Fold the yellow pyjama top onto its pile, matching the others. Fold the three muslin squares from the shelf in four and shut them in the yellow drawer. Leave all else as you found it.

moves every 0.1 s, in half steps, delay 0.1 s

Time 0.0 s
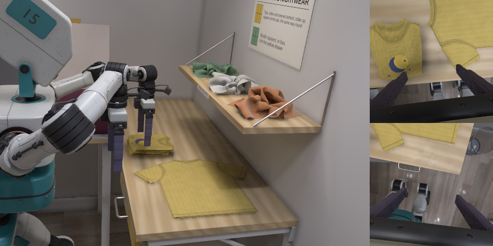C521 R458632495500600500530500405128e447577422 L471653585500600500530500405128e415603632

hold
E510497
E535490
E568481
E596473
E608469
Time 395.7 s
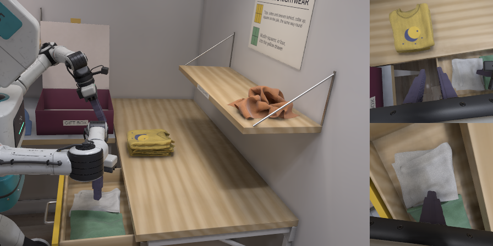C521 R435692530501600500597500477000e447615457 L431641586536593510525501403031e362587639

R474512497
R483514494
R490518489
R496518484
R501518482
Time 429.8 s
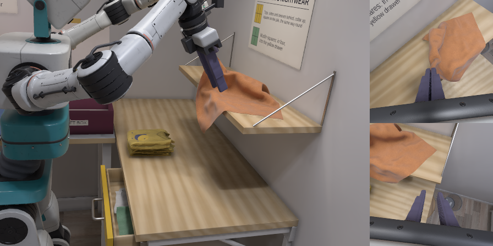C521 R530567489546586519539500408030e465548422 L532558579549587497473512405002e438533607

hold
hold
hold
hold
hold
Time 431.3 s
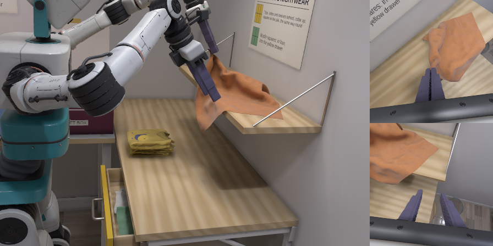C521 R524576492556580521535500406046e462555415 L532558579549587497473512405002e438533607

R483540527506502485500
R483540527506504485505
R484538529503504486500
R486538531503504486505
R487540534505504487500
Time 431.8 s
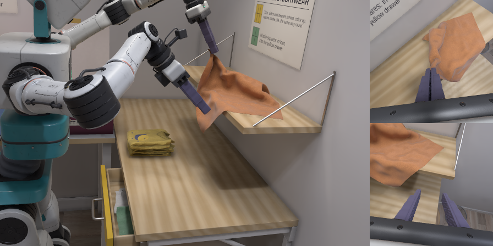C521 R520587500568570522532499405060e462559414 L532558579549587497473512405002e438533607

R489540534505502487505
R489538536505502489500
R490536541505500489505e524506527
R493538544503500488500e529504532
R494538546503500488505
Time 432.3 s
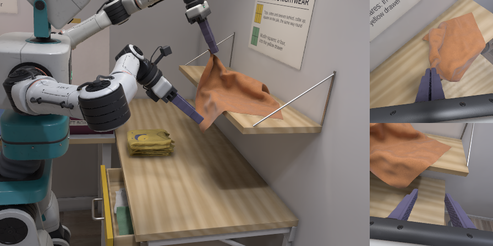C521 R517598510576561524530500405070e468562420 L532558579549587497473512405002e438533607

R498536549502500490500
R499536551502500490505
R500536556503500488500
R500536558503500488505
R503536561503502488500
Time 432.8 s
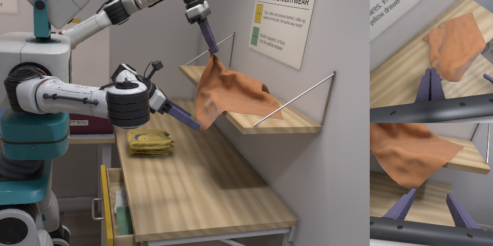C521 R516608524582552525529500404085e479567437 L532558579549587497473512405002e438533607

R504534563505502489505
R506534566505500489500
R507532562502500490500
R505518538501500494500
R500506515
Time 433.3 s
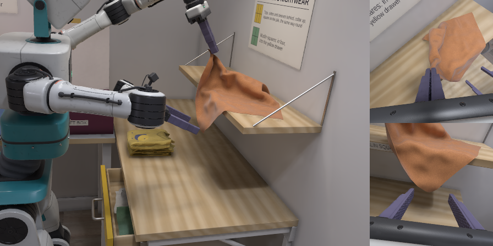C521 R517617541587543525528500404090e484574455 L532558579549587497473512405002e438533607

hold
hold
hold
hold
R509502498
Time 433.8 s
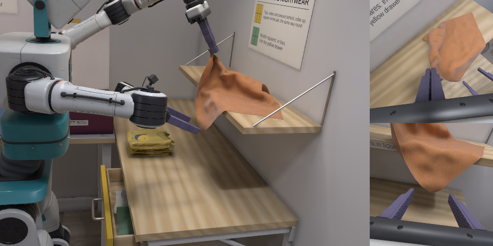C521 R517617542587543526528500404090e484574455 L532558579549587497473512405002e438533607

R519504499
R522506502
R520506501
R520506503498498500500
R520506503
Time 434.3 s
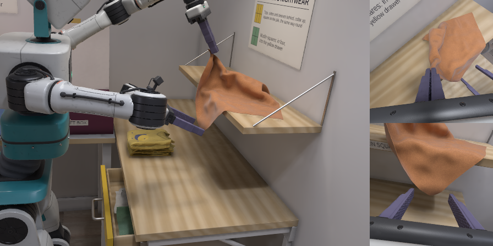C521 R523618542587543526529500404090e484575454 L532558579549587497473512405002e438533607

R519508505500500498500
R519510505
R519510507
R519508505500500500497
R515508504
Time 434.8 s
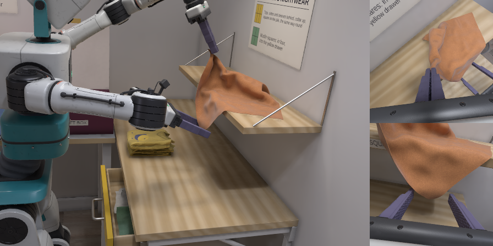C521 R528620544587542526529500404090e484576454 L532558579549587497473512405002e438533607

R510506502
R503502503
hold
hold
R500500500500500500477
hold
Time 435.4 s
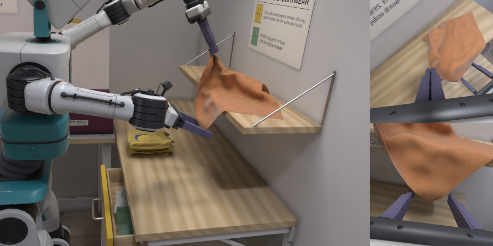C521 R529621544587542526529500404077e484576455 L532558579549587497473512405002e438533607

hold
hold
R500500500500500500476
hold
hold
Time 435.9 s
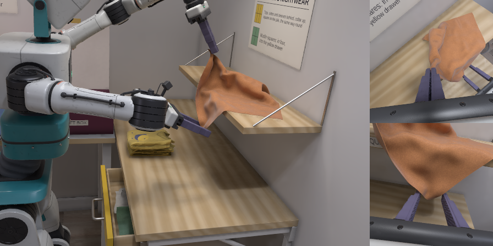C521 R529622544587542526529500404040e484576455 L532558579549587497473512405002e438533607

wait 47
R500500500500500500490
R500500500500500500490
R500500500500500500490
hold
hold
R500500500500500500494
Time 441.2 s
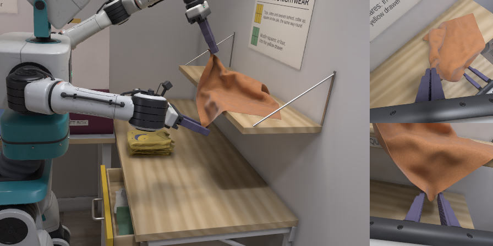C521 R529622544587542526529500404030e484576455 L532558579549587497473512405002e438533607

hold
hold
hold
hold
R500500500500500500490
R500500500500500500490
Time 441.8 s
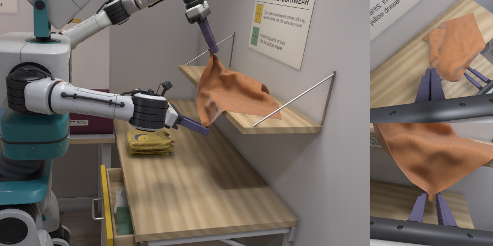C521 R529622544587542526529500404015e484576455 L532558579549587497473512405002e438533607

R500500500500500500497
hold
hold
hold
R500500500500500500494
R500500500500500500494
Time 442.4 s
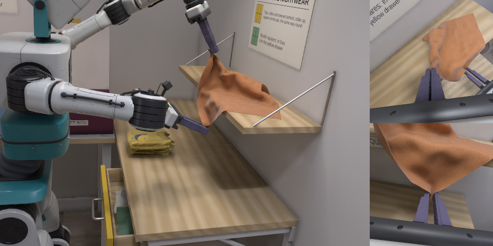C521 R529622544587542526529500404002e484576455 L532558579549587497473512405002e438533607

hold
hold
hold
hold
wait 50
R497492495499498506500 L496498499498498500500
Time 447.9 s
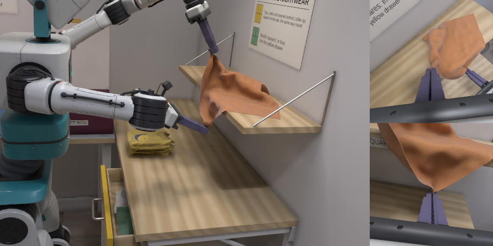C521 R529622544587542526529500404002e484576455 L532558579549587497473512405002e438533607

R492482490496496509500 L494498499498496500500
R485474486495496511500 L490496499498496500500
R481474485495496511500 L486496498498496500500
R482470481495498511500 L482496499498496500500
R478466480495498511500 L478498498498496500500
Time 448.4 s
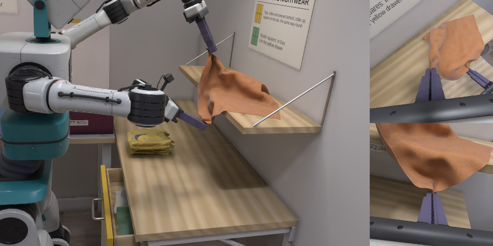C521 R527617541583549527531499405002e483571450 L530558578549587497476511404002e436533610

R477462478495496511500 L476498498496496499500
R475462475493496511500 L471496499
R475456469490494514500 L465496499499500504500
R470448463489490518500 L459496500500502506500
R463440458489488520500 L448496501502504507500
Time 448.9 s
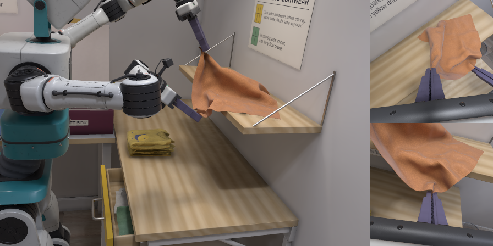C521 R520605533574561526536496407002e479560439 L522557578549587497478509403002e432531617

R460434455487488519500 L435498504502504507500
R456430454486490521500 L429496504503504505500
R454432453486490521500 L425496503502504507500
R454436455486490521500 L425498501502504507500
R452442461487488519500 L428500498502506507500
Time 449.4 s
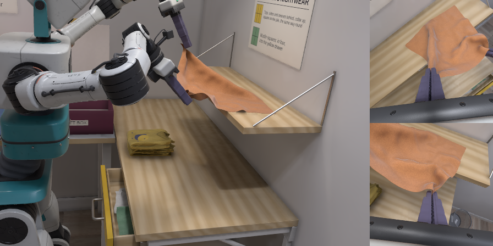C521 R508587521559577526548493412002e471550429 L503556579545589497474510404002e423530627

R450446469485488517500 L429500496504506509500
R447450472485488517500 L430500492503506511500
R445454473485488517500 L428500490504506509500e476490512
R443456473485488517500 L426502489504508509500e474488512
R442456475486488515500e486466507 L424504489504508509500
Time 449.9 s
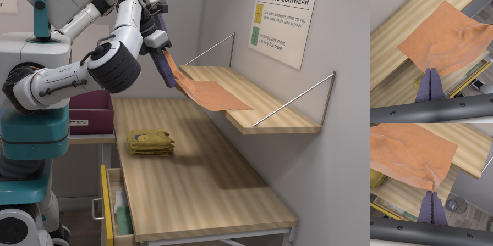C521 R493572512543588521559491420002e467542429 L484556577539592498468511406002e416528631

R442458475486486515500e478460505 L424504489503506511500
R444464477486486515500e472456503 L429502488503506511500
R447468480486488515500e470456503 L433502487504508509500
R455476482486488515500e478464507 L439504488504508509500
R459484483486488515500e483472508 L447504490504506509500
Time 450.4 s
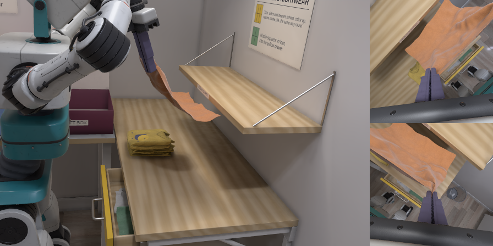C521 R478562506528595514570490429002e460532430 L464557573531595499461512409002e411526633

R464490487490490514500e483478504 L454504492504504509500
R468492488493492511500e485484500 L458506493502502509500
R472494489494494509500 L461506492502500507500
R475496492496494507500 L465506493502500507500
R477498492496494507500 L469510494502500509500
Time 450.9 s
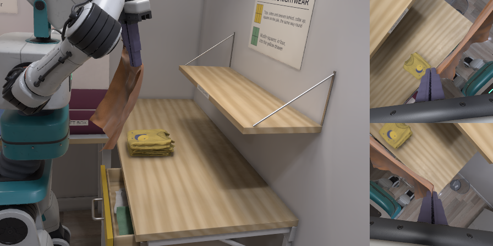C521 R469560502517598508577492436002e458528430 L452558571525597501458511410002e410524633

R481498493496496507500 L476510496502500507500
R491498496497498505500 L486506498501500504500
R499500498
hold
hold
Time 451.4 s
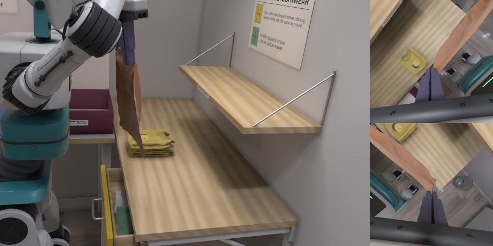C521 R466559501512599506579494439002e458528431 L448559570521598501458510410002e410524633

hold
hold
hold
hold
hold
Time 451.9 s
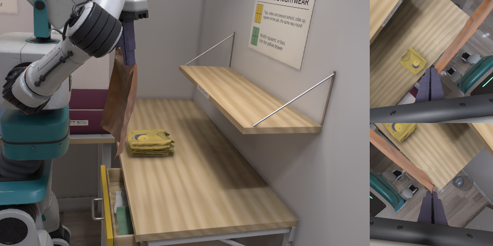C521 R466559501512599506579494439002e458528431 L448559570521598501458510410002e410524633

hold
hold
hold
hold
hold
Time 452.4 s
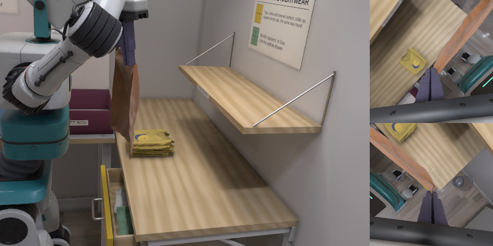C521 R466559501512599506579494439002e458528431 L448559570521598501458510410002e410524633

hold
hold
hold
hold
hold
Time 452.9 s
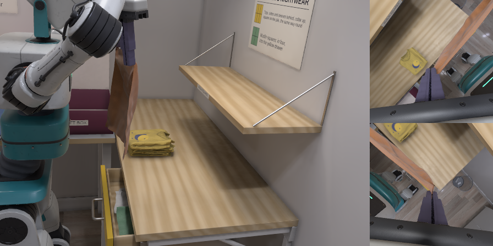C521 R466559501512599506579494439002e458528431 L448559570521598501458510410002e410524633

hold
hold
hold
hold
hold
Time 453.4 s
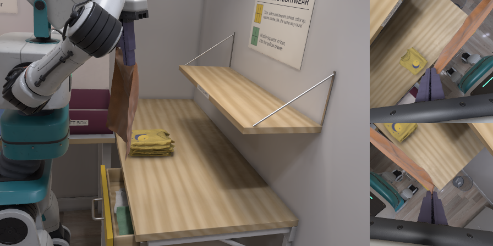C521 R466559501512599506579494439002e458528431 L448559570521598501458510410002e410524633

hold
hold
hold
hold
hold
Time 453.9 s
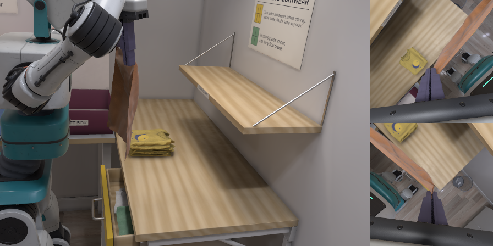C521 R466559501512599506579494439002e458528431 L448559570521598501458510410002e410524633

hold
hold
hold
R500504500 L500504500
R500512500e498512500 L500512500e498510500
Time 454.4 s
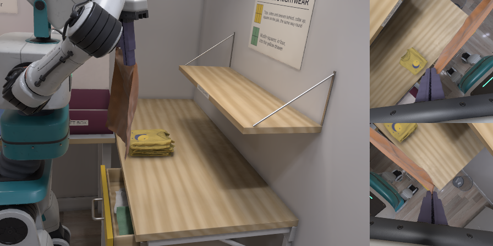C521 R466560501512599506579494439002e458528431 L448560570521598501458510410002e410525633

R500524498e498524500 L500524502e496524499
R500534498e500536500 L500534502e498536500
R500544500e500542498 L500544500e500540500
R500554500e503546497 L500554500e501546502
R500548498e500544498 L500548500e501544502
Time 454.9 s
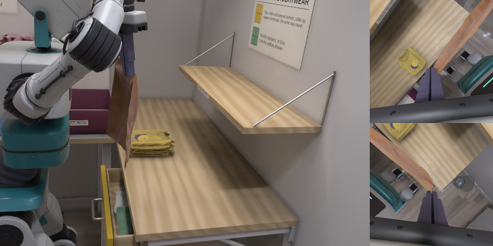C521 R466569501512599506579494439002e458535431 L448569570521598501458510410002e409531633

R500540498e500540500 L500540500e500540500
R500538500e500540500 L498538500e500538498
R500540500e500540500 L498542500e500540500
R500540500e500540500 L500540502e500540498
R500540500e500540500 L500540502e500540500
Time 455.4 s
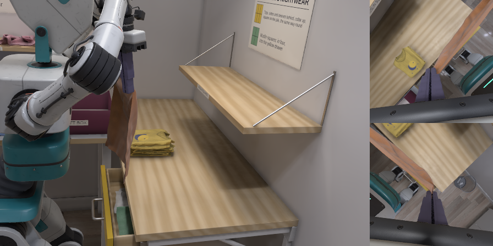C521 R466582501512599506579494439002e458549430 L448582570521598501458510410002e409545633

R500538500e500538500 L500538500e500540498
R500538498e500540500 L500538500e500540498
R500538498e500540500 L500540500e500540498
R500540500e500540500 L500540502e500540500
R500540500e500540500 L500540502e500540500
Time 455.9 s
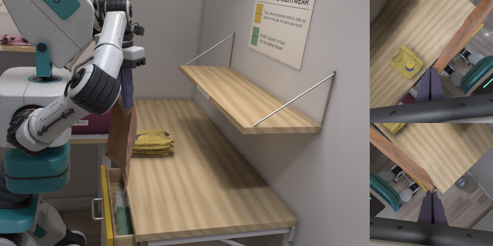C521 R466592501512599506579494439002e458560430 L448593570521598501458510410002e409556633

R500540500e500540500 L500540500e500540500
R500540498e500540500 L500542500e500540498
R500540498e500540500 L500540500e500540498
R500536500e500538502 L500536502e500538498
R500528500e497534503 L500528502e499534496
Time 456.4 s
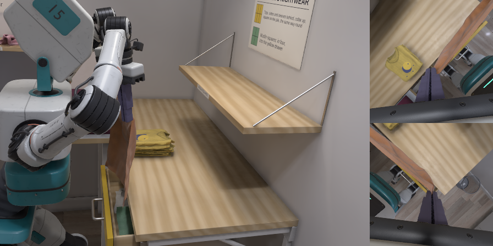C521 R466603501512599506579494439002e458569430 L448603570521598501458510410002e409565633

R500516500e497524503 L500516500e499524496
R500506498 L500506500
hold
hold
R500502500
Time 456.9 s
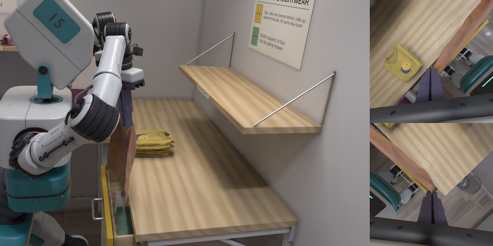C521 R466605501512599506579494439002e458574431 L448605570521598501458510410002e409570633

hold
R502504500 L500506502
R504516501500500494500 L503516503503500497500
R510528502501500488500 L508528502505500495500
R514532503501500488500 L514532503505500495500
R517534504501500488500 L517534504505500495500
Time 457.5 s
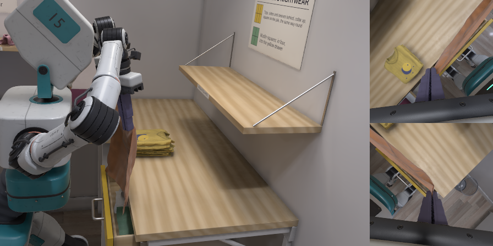C521 R468610502519598506578489439002e458576429 L450611570523597504459514410002e410572634

R521534505501500488500 L521534507505500495500
R525534506501500488500e502508492 L523534506505500495500
R531536508501500490500 L529534507503500495500
R535536509502500492500 L535536509501500494500
R543538511501500494500 L544538513501500494500e508516508
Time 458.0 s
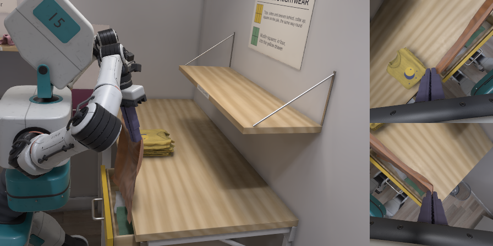C521 R475620504528596507577482439002e460579428 L457620572528596508460519410002e413576635

R549538511501500494500 L548538512502500492500
R551536511501500494500 L550536513502500492500
R551534511502500492500 L550534513501500494500
R550532513502500492500 L550532513501500494500
R550530513502500492500e510512502 L550530513502500492500
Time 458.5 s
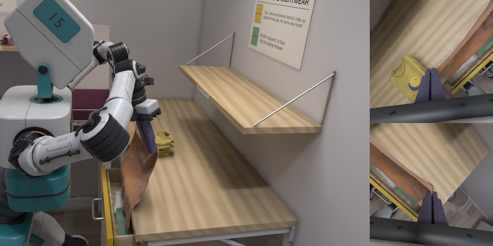C521 R489630508534594509576478439002e465585429 L471630576533594509461523411002e417581637

R551528511502502492500 L550528513502500492500
R551526511502502492500 L550526513502500492500
R550524513502500492500 L552526513502500492500
R550524513502500492500 L550524513502500492500e509510498
R551526511502500492500 L550524513502500492500
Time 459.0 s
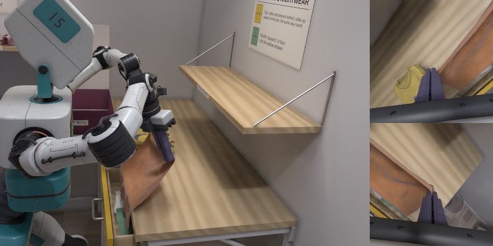C521 R501637511539592510574475438002e468587430 L483637579539592510462526411002e420585637

R549526511502500492500 L548524512502502492500
R549526511502500492500 L548526512502500492500
R548526512502500492500 L548528512502500492500
R546528512502500492500e509510506 L548528512502500492500
R547528510502500492500 L546528512502500492500
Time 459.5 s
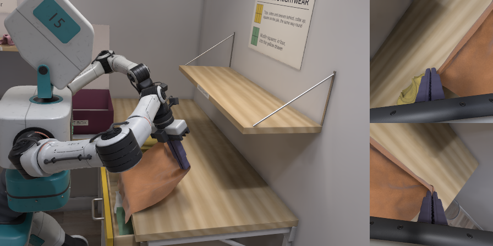C521 R516645514545588511572471438002e472593433 L498645583545588512464530412002e424590636

R545528510502500492500 L545528511502500492500
R543528511504500493500 L545526511502500492500
R541526510504500493500 L543526511502500492500
R539522508502500492500 L541524510502500492500
R537522508501500494500 L537522509501500494500
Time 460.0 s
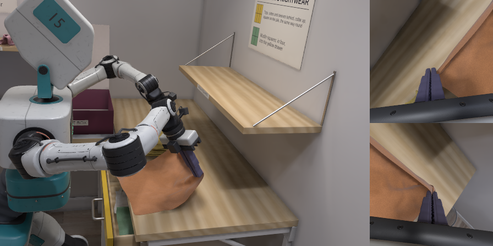C521 R527652517551585513571468437002e474597436 L509652586551585513466534412002e428595635

R535520509501500494500 L536520511501500494500
R533520508501500494500 L535520509501500494500
R531518508 L533518508501500494500
R531518506501500496500 L529516507501500494500
R530516506501500494500 L529516507
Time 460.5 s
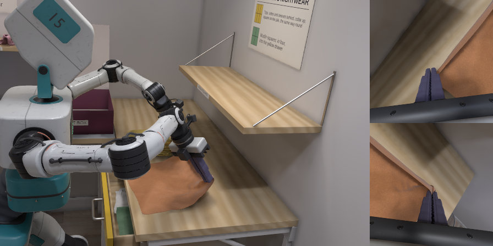C521 R536658520554583514569466437002e477600439 L518658588555582514468537413002e431599634

R525516506501500494500 L527516507501500496500
R521512505501502494500 L521514507501500494500
R512506503 L511508505
hold
hold
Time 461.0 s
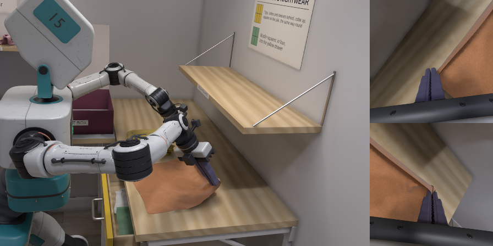C521 R540660521557581514568464436002e478602440 L523661589557581515469538413002e432601634

hold
R502502500 L517502504500500498500
R504504501500500498500 L533504507501500494500
R504504501 L534506505503500495500
R502502500500500498500 L528504505504500493500
L520502503502500492500
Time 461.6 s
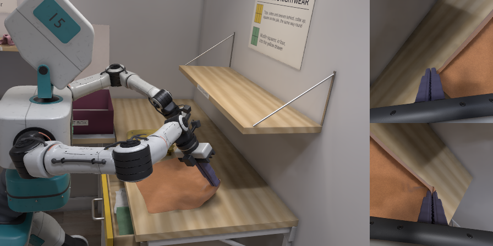C521 R541661521558580515568463436002e478602440 L528661590559579516470540413002e434602632

R500500502500500498500 L514502502502500492500
R500500500501500496500 L510500501501500494500
R500500500 L504498499501500494500
R496496499500498502500 L496494499500500500500
R490490498497498505500 L488488499500502508500
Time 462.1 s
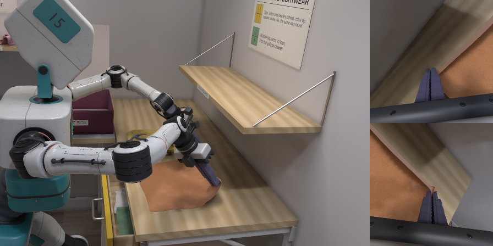C521 R541661521559579515567462436002e478603440 L532661591564575517473543414002e435603631

R481482493496498509500 L479478495499502512500e492476500
R475478492496496509500 L469472492499502512500
R471478491496496509500 L463472491501502513500
R471480491496498509500 L463474491501502513500
R471482491496498509500 L464476489499502512500
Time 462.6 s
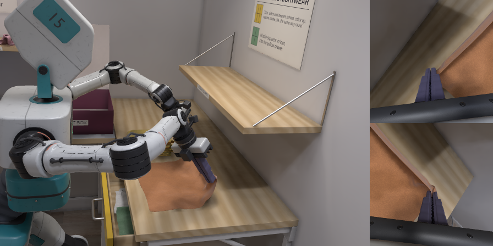C521 R535656519552584514572465440002e476599438 L524655589556581515466539414002e433597631

R470484490498498510500e491482494 L464480489497502512500
R468486488497498512500 L463482491499502512500
R468486488495496511500 L463482491499502512500
R466488489495496511500 L462484488499502512500
R462488488495498511500 L457484489499502512500
